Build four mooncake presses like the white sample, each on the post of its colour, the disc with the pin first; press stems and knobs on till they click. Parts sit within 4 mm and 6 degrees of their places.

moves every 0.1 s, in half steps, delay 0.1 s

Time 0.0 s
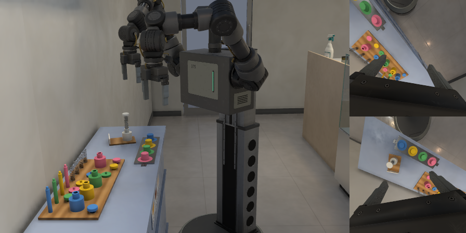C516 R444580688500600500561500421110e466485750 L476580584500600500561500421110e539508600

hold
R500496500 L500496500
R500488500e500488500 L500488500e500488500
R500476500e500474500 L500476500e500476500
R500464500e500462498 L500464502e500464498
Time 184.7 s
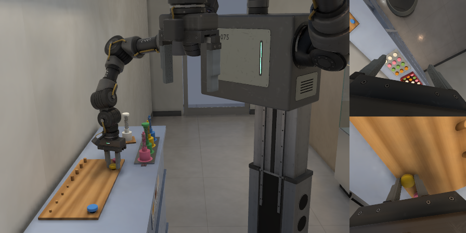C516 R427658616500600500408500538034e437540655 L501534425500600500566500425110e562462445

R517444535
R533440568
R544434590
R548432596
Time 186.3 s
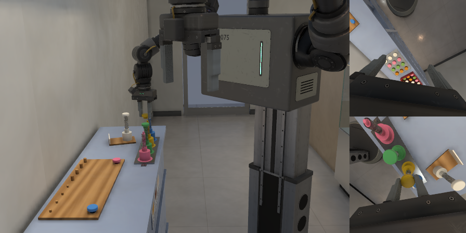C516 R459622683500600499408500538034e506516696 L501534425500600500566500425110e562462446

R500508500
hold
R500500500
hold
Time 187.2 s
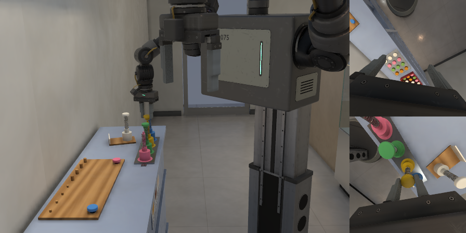C516 R460625685500600500408500538034e507516696 L501534425500600500566500425110e562462446

R500512500
R500508500
R500504500
hold
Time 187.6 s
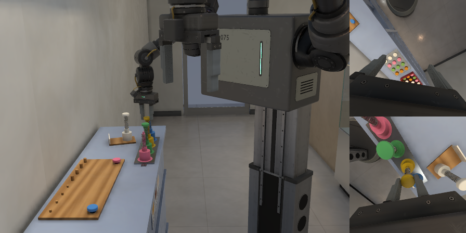C516 R460627685500600500408500538034e506518696 L501534425500600500566500425110e562462446

hold
hold
R502506500
R502514500
R500524500
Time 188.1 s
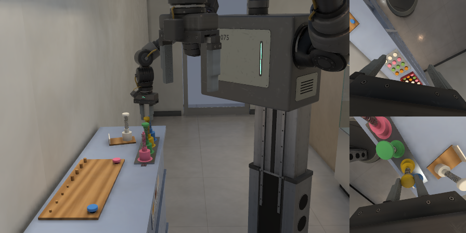C516 R460627685500600500408500538034e506518696 L501534425500600500566500425110e562462446

R500532500
R500532500
R499530502
R497518505
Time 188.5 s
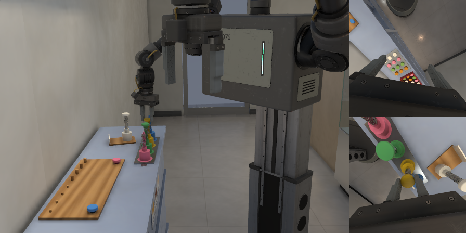C516 R461628684499600501408499538034e505519696 L502534424500600500566501425110e562462445

R497506505e504504501
R499496504
R500488502
R502488500
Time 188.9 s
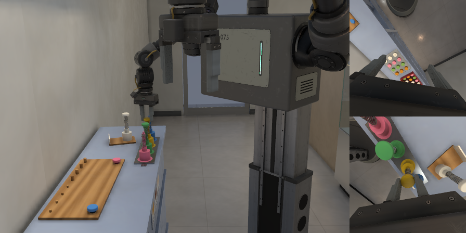C516 R460628685500600499408501538034e506519696 L501534426500600500566500425110e562462445

hold
hold
hold
hold
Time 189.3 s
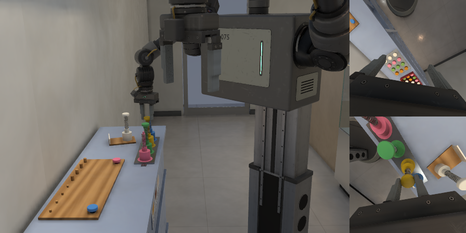C516 R460626685500600500408500538034e506518696 L501534425500600500566500425110e562462445

hold
hold
hold
hold
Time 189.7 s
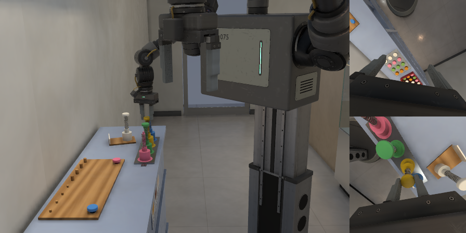C516 R460627685500600500408500538034e506518696 L501534426500600500566500425110e562462445

hold
hold
R500504500
R500508500500500500518
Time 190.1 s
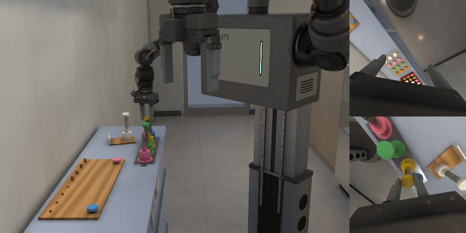C516 R460627685500600500408500538034e506518696 L501534425500600500566500425110e562462445

hold
hold
hold
hold
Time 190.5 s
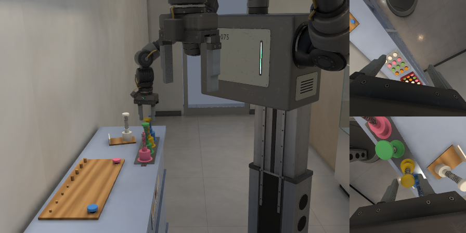C516 R460628685500600500408500538052e506518696 L501534425500600500566500425110e562462445

hold
R500478500
R497458495
R482454467
R465466439e466494496
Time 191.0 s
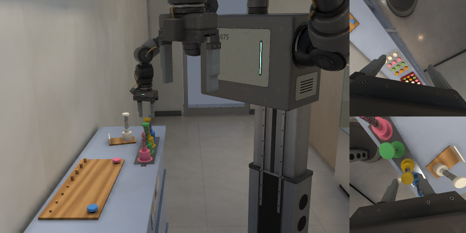C516 R460622684500600500408500538052e507515696 L501534425500600500566500425110e562462445

R450488419e441512494
R444508413e423522490
R444520411e409526483
R446528412e406532477
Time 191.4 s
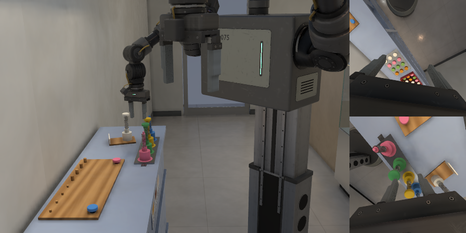C516 R450621668500600500408500538052e496516694 L501534425500600500566500425110e562462446

R452542419
R457558424
R459566430
R459568430
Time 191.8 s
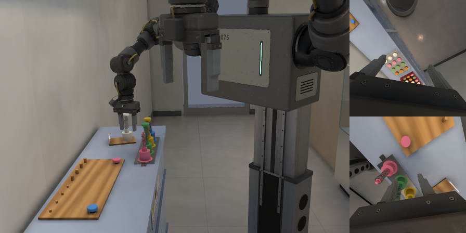C516 R440630651500600500408500538052e475523688 L501534425500600500566500425110e562462446

R459568432
R459566434
R466556442
R475542455
